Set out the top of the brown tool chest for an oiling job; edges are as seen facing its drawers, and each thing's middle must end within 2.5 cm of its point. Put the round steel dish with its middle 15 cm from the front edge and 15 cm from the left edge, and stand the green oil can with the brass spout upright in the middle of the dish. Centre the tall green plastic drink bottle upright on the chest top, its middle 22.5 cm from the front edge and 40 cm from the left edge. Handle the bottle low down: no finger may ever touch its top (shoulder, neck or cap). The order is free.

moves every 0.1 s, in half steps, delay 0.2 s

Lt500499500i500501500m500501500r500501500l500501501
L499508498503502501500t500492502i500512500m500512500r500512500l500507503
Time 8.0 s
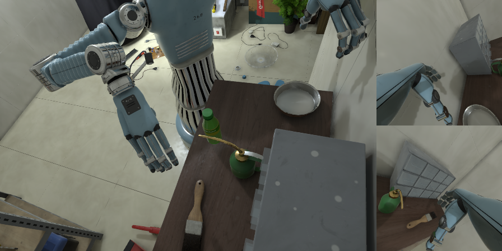C556 R456624319500600500543500410108t516523626i525655627m507655627r489656622l472656603e371601378 L564608373500600500457500590108t516477626i525345627m506345627r489344622l472344603e588602459

L497522492504506501500t500490502l500509503
L496544482511512503500t500489500i500512500m500512500r500512500l500512501
L494568475518518502500t500489499i500512500m500512500r500512500l500511499
L493584466520522504500t500489499i500512500m500512500r500512500l500511499
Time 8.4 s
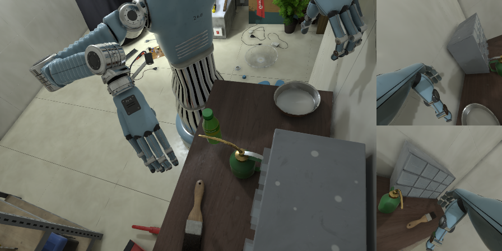C556 R456624319500600500543500410108t516523626i525655627m507655627r489656622l472656603e371601377 L564612372499600503460497591097t516469628i525356627m506356627r489355622l472353607e588603458

L492592465523522505500i500512500m500512500r500512500l500511500
L490592465523524505500t500493499i500512500m500512500r500512500l500512500
L490594465522524503500t500491500i500512500m500512500r500512500l500512500
L492594465522524503500t500488500i500512500m500512500r500512500l500512500
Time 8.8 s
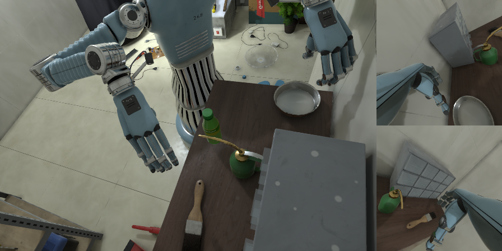C556 R456624319500600500543500410108t516523626i525655627m507655627r489656622l472656603e371601377 L562631365498598521476480595070t516457628i525370627m506370627r489370622l473368606e586610453

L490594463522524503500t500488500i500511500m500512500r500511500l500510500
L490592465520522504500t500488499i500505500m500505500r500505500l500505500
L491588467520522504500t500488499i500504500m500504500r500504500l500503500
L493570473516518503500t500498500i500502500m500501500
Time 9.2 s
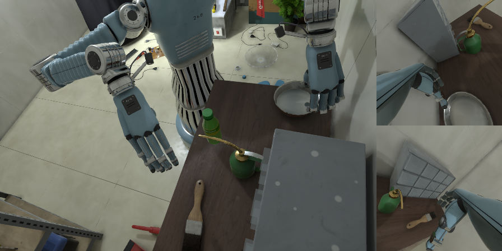C556 R456624318500600500543500410108t516523626i525655627m507655627r489656622l472656603e371601377 L560651358500592538494462592043t516445628i525385627m506385627r489384622l473382606e582618444

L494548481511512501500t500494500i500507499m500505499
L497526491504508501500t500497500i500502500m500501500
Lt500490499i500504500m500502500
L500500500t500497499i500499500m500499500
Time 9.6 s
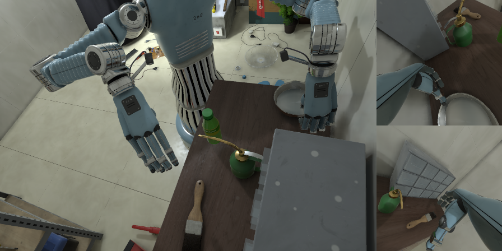C556 R456624318500600500543500410108t516523626i525655627m507655627r489656622l472656603e371601377 L558665353503587549506451587031t516437627i525390627m506389627r489387622l472384606e577623435

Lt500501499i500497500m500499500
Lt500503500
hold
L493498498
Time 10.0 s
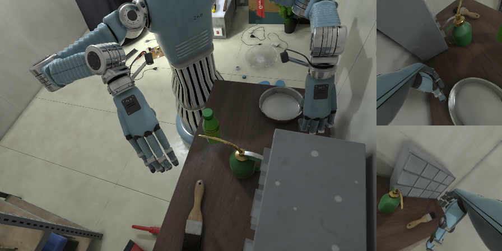C556 R456624318500600500543500410108t516523626i525655627m507655627r489656622l472656603e371601377 L558665353504588548507452587028t516433626i525389627m506388627r489387622l472384606e576623435

L482498496
L463500491
L449500487
L450506489
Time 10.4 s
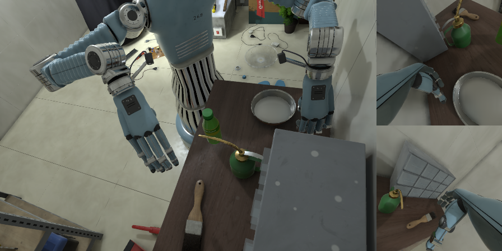C556 R456624318500600500543500410108t516523626i525655627m507655627r489656622l472656603e371601377 L556665352504588548507452587030t516434627i525388627m506388627r489387622l472384606e576623434

L458514495
R501498502 L473526507500498500500
L489534516t500497501i500503500m500503500r500504500l500504500
L498534520500500500500t500495500i500505500m500505500r500505500l500505500
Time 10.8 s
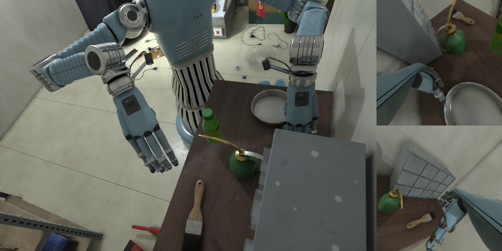C556 R456624318500600500543500410108t516523626i525655627m507655627r489656622l472656603e371601377 L546668350504588548507452587030t516434627i525388627m506388627r489387622l472384606e573625430

L502532518
L501522515t500495500i500501500m501500500
L501514508t500499500i500501500m500501500
L501506504t500498501i500502500
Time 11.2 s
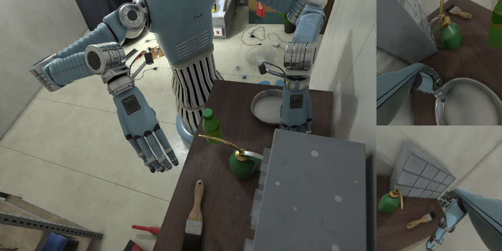C556 R456624319500600500543500410108t516523626i525655627m507655627r489656622l472656603e371601377 L545675354504587548506452587021t516429627i525392627m506392627r489391622l472389606e573629433

Lt500496499i500504499m500503499
Lt500494499i499505499m500503499
Lt500502499i500503500m500503500r500504500l500504500
Lt500502500i500504501m500504501r500505500l500505500
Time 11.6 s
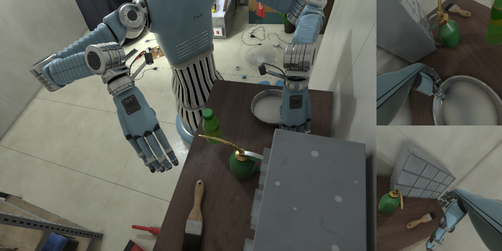C556 R456624319500600500543500410108t516523626i525655627m507655627r489656622l472656603e371601377 L545676355504588548506452587014t517424627i525395627m507394627r489392622l472389606e574630435

Lm500504501r500505500l500505500
Lt500496500i500504501m500505501r500505500l500505500
Li500499500m500505500r500505500l500505500
Lt500500499m500505500r500505500l500505500
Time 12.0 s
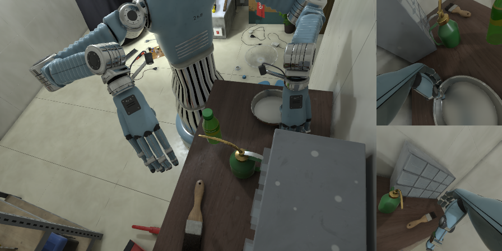C556 R456624319500600500543500410108t516523626i525655627m507655627r489656622l472656603e371601377 L545676355504588548506452587011t516425627i525398627m507398627r489397623l472394606e574630434

Lm500505500r500505500l500505500
Lt500495499m500505500r500505500l500505500
Lt500498500m500503500
Lt500497500m500501500
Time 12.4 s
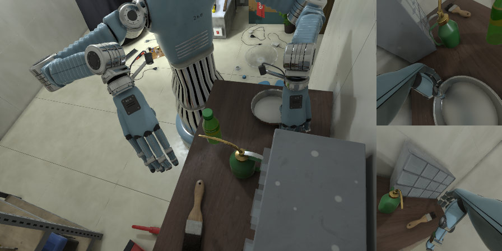C556 R456624319500600500543500410108t516523626i525655627m507655627r489656622l472656603e371601377 L545676355504588548506452587007t516424626i525397627m507404627r489403622l472400606e574630434

Lt500507502i500501500r500502500l500502500
Lt500501500i499505499m500504499
Lt501493497i499509498m499506498
Lt501486495i499510497m499506497
hold
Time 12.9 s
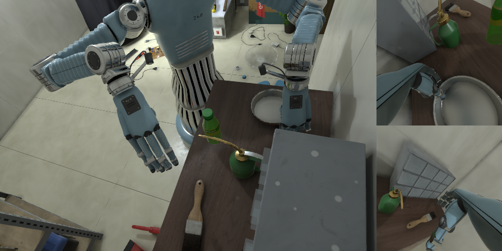C556 R456624319500600500543500410108t516523626i525655627m507655627r489656622l472656603e371601377 L545676355504588548506452587007t516425627i525398627m507406628r489407622l472404606e574630434

Lt500495498i499505499
Lt500494496i499506498m500505498
L500494500t500492495i499507498m500506498
L498490501t500494497i499504499m500505499
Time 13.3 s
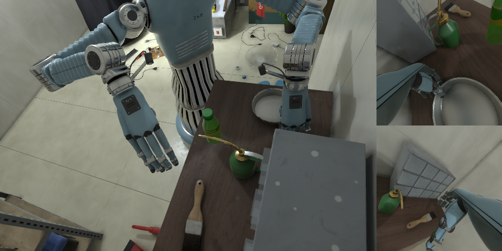C556 R456624319500600500543500410108t516523626i525655627m507655627r489656622l472656603e371601377 L545676355504588548506452587000t517420625i524402626m506407627r489407622l472404606e574631435

L498482501t500495499m500504499
L500474500
L500470500t500494498i500506498m500504498
L500474500t499491496i500508497m500505497
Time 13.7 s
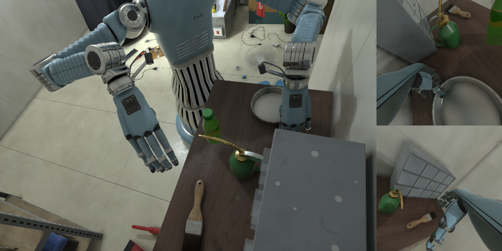C556 R456624319500600500543500410108t516523626i525655627m507655627r489656622l472656603e371601377 L545675355504588548506452588000t517421624i524402627m506408627r489407622l472404606e574630434

L498482501t499490496
hold
L501498502503500501500t499493498m499506498
Lt499494498
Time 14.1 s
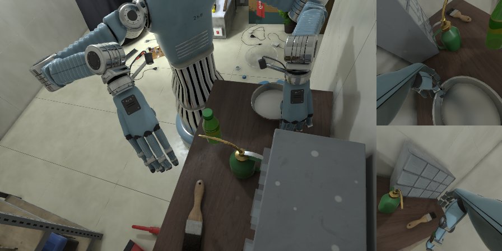C556 R456624319500600500543500410108t516523626i525655627m507655627r489656622l472656603e371601377 L545670355504588548506452588000t518419623i525402626m507408626r489407622l472404606e574628434

L500498500
L490498501e501494497
L478498503500500500500
L453498505497500499500
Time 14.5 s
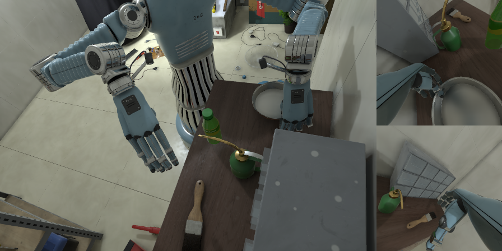C556 R456624319500600500543500410108t516523626i525655627m507655627r489656622l472656603e371601377 L545670355503588548506452587000t517420623i525402626m506407627r489407622l472404606e574628434

L429498507494500500500
L412498508492500501500
L410498509492500501500
L423506509494502500500
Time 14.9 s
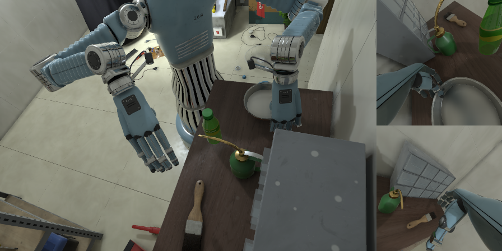C556 R456624319500600500543500410108t516523626i525655627m507655627r489656622l472656603e371601377 L535670356504589545506455589000t517420623i525403626m506407627r489407622l472404606e573629432

L445514506496502499500
L470522506
L491524503
L498518501
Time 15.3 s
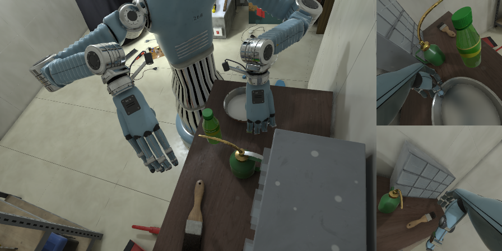C556 R456624319500600500543500410108t516523626i525655627m507655627r489656622l472656603e371601377 L519672357505592540506460591000t517420623i525403626m506408627r489407622l472404606e569633428

L500512500498500501500t500488497m500505498
Lt500497501i499503499m500502499
Lt500501500i500499500m500499500r500499500l500499500
Lt500504500i500497500m500497500r500497500l500497500
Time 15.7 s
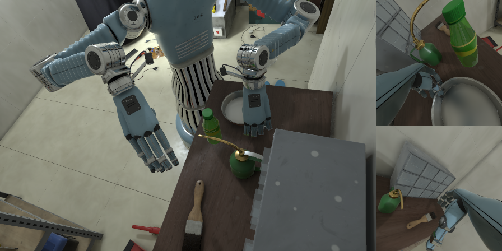C556 R456624318500600500543500410108t516523626i525655627m507655627r489656622l472656603e371601377 L518676357505592539506461592000t517419623i525403626m506408627r489407622l472404606e568635429

Lt500505500i500495500m500495500r500495500l500495500
Lt499511502i500488500m500486500r500489500l501488501
Lt499516503i500490501m500486500r500489500l500488501
Lt499514503m500489501r500488500l500489500
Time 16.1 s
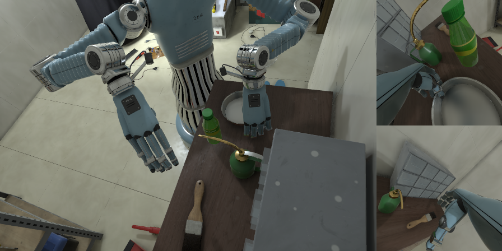C556 R456624319500600500543500410108t516523626i525655627m507655627r489656622l472656603e371601377 L518676357505592539506461592004t517422624i525399626m506405627r489404622l472402606e568635429

Lt499505501l500493499
Lt500497499m500498500
Lt500496498
Lt500502498
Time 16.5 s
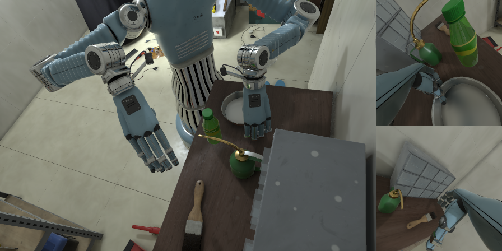C556 R456624319500600500543500410108t516523626i525655627m507655627r489656622l472656603e371601377 L518676357505592539506461592029t516436628i525390627m506391628r489391623l472388607e568635429

Lt500498498
hold
L499492498
L499482492
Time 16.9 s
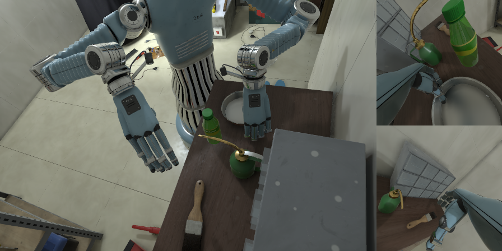C556 R456624319500600500543500410108t516523626i525655627m507655627r489656622l472656603e371601377 L518676357505592539506461592028t516434627i525390627m507390627r489389622l473386606e568635429

L498468482
L496454476t500505501i500496500m500496500r500495500l500496500
L486438477498502501500t500517502i500484500m500484500r500485500l500484500
L473426484498504501500t500518501i500483500m500483500r500485500l500486500
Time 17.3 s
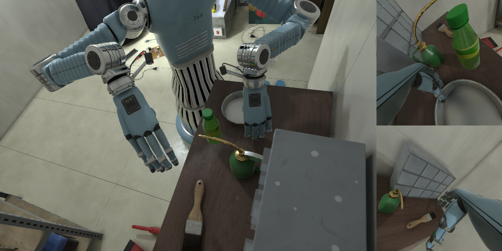C556 R456624319500600500543500410108t516523626i525655627m507655627r489656622l472656603e371601377 L518673355505592539506461592026t516432626i525390627m507390627r489389622l473386606e567633427

L461418490496506501500t500513501m500487500r500487500
L451412498492508503500l500495499
L446410501492510503500
L444408502493512504500l500497500
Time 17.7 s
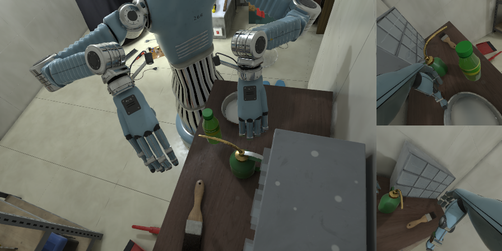C556 R456624319500600500543500410108t516523626i525655627m507655627r489656622l472656603e371601377 L512657351505593537509462592058t516448628i525373627m507373627r489374623l472372606e564625420

L447412494493512504500
L451420487491514503500
L461430471487518504500
L470442455482524508500
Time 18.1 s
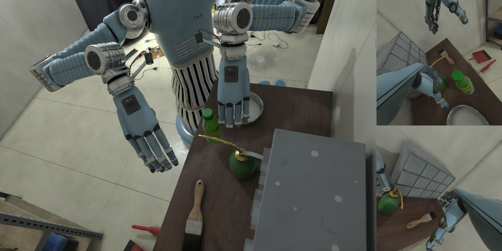C556 R456624319500600500543500410108t516523626i525655627m507655627r489656622l472656603e371601377 L500638351506595531518468593062t516450628i525372627m507372627r489371623l472368606e559616412

L477452444480526509500
L480458441480526509500
L494480443482524508500
L512508447484520508500
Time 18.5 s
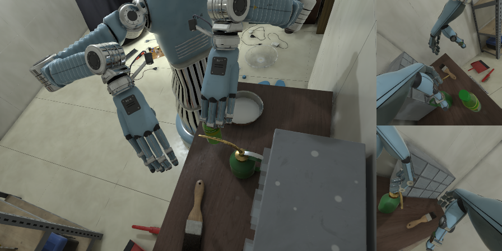C556 R456624319500600500543500410108t516523626i525655627m507655627r489656622l472656603e371601377 L493624341505598519535481592062t516450628i525372627m507372627r489371623l472368606e554610408

L532542451485516507500
L547568457489512504500
L554580461492508503500
L556580464492508503500e516544522
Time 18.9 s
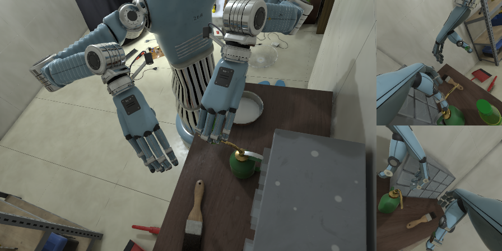C556 R456624319500600500543500410108t516523626i525655627m507655627r489656622l472656603e371601377 L494625328502600507550493586062t516450628i525372627m507372627r489371623l472368606e553614408

L544564473492506503500
L530542482494504502500
L514522491
hold
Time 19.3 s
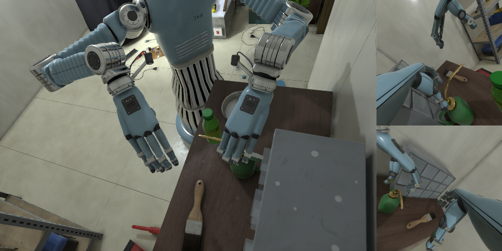C556 R456624319500600500543500410108t516523626i525655627m507655627r489656622l472656603e371601377 L505641320500600501556499583062t516450628i525372627m507372627r489371623l472368606e556624412

hold
hold
L501508502
L499520503
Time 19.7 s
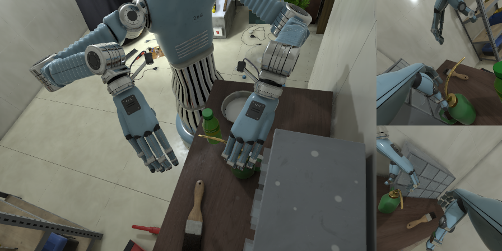C556 R456624319500600500543500410108t516523626i525655627m507655627r489656622l472656603e371601377 L506644319500600500557500582062t516450628i525372627m507372627r489371623l472368606e556625412

L499534503
L499542503t500496500i500504500m500504500r500504500l500504500
L501544502i500503500m500502500
L501538502i500503500m500503500
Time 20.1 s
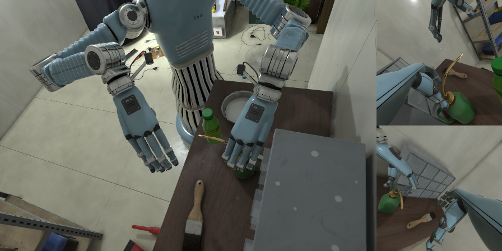C556 R456624319500600500543500410108t516523626i525655627m507655627r489656622l472656603e371601377 L506648319500600500557500582062t516450628i525372627m507372627r489371623l472368606e556628413

L501526502t500495500i500504500m500502500
L499516503t500501500i500501500m500501500
Lt500501500
hold
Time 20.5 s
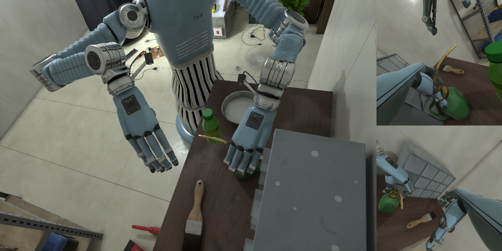C556 R456624319500600500543500410108t516523626i525655627m507655627r489656622l472656603e371601377 L506656319500600500557500582054t516446628i525376627m507375627r489375623l472372606e555632415

Lt500495499i500506500m500506500r500506500l500506500
Lt500489499i500512500m500512500r500512500l500512500
Lt500489499i500512500m500512500r500512500l500512500
Lt500490499i500505500m500505500r500505500l500505500
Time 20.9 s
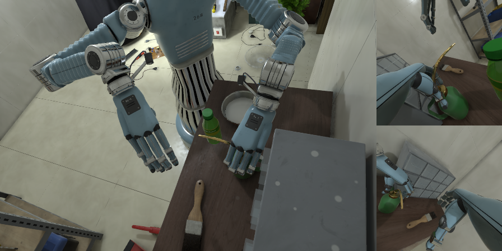C556 R456624319500600500543500410108t516523626i525655627m507655627r489656622l472656603e371601377 L506657320500600500557500582052t516446628i525377627m507376627r489376623l472373606e555633415

L500500500t500501500i500501500r500505500l500505500
Lt500494500i499504500m500502500
Lt501488499i499510499m500505499
Lt501481498i499513498m500506499
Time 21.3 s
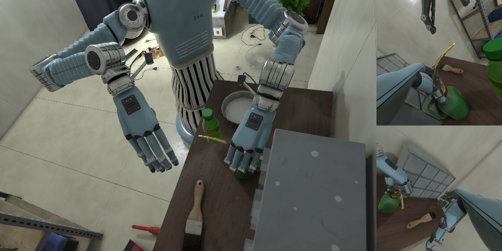C556 R456624319500600500543500410108t516523626i525655627m507655627r489656622l472656603e371601377 L506657320500600500557500582036t516438627i525385627m507385627r489387623l472384606e555633415

hold
Lt501480496i499517497m500511498r500503500l500503500
Lt501483496i498515497r500506500l500505500
Lt501485497i498514498m500510498
